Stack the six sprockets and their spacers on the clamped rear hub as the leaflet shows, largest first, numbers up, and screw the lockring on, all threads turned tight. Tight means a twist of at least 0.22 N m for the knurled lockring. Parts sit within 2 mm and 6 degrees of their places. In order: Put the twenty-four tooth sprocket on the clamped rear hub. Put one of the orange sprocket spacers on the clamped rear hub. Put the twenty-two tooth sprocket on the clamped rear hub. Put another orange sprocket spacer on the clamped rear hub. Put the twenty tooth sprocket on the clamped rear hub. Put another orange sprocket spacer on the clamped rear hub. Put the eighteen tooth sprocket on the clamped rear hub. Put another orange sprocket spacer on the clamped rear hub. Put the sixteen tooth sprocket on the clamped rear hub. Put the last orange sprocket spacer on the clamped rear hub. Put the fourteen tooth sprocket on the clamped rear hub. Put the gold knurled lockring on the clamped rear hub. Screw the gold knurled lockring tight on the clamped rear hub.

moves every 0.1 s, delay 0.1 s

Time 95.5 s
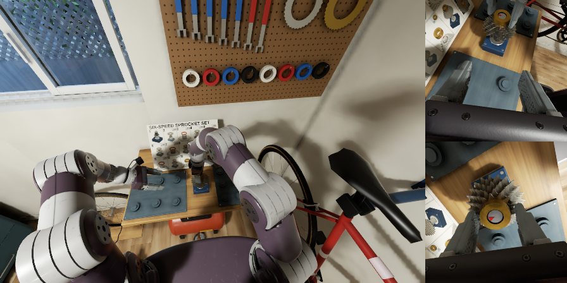C546 R478687362500600500497500400056e502580320 L434672347573564524532500405072e413579298

R501499499501444500500
R502499499501444500500
R501499499501444499500
R501499499501444499500
R501499499500444500500
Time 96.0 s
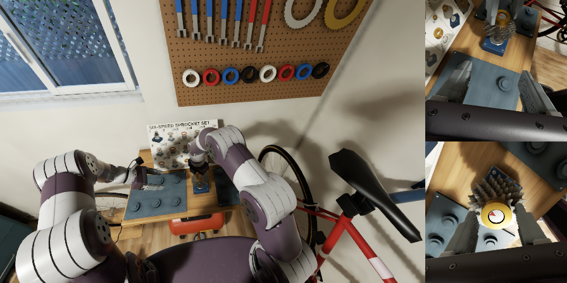C546 R478687362500600500590500457056e502580320 L434672347573564524532500405072e413579298

R501499499500448500500
R501499500500467500500
R501499499500488500478
R501499499500499500500
R501499499501505500500
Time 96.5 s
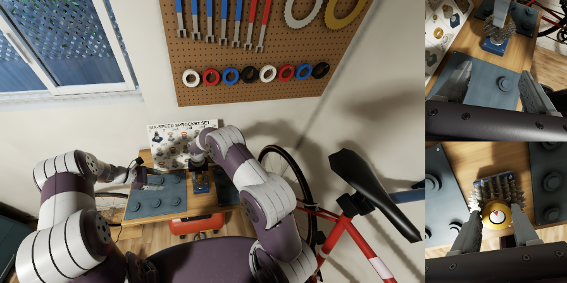C546 R478687362500600499600500506040e502580320 L434672347573564524532500405072e413579297

R500499499501523501500
R500499499500542501500
R500499499499551501500
R500499499500553501500
R500499499500554501500
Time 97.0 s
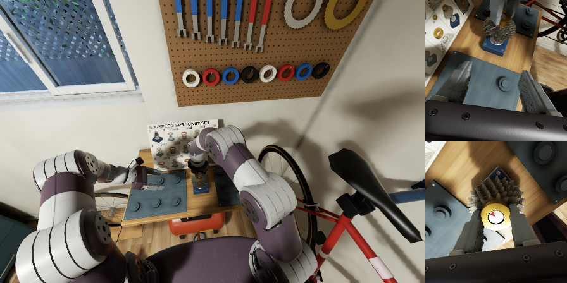C546 R478687362501600500585499447040e502580320 L434672347573564524532500405072e413579298

R500499499500554502500
R500499499500553502500
R500499499500553502500
R500499499500553501500
R500499499500553501500
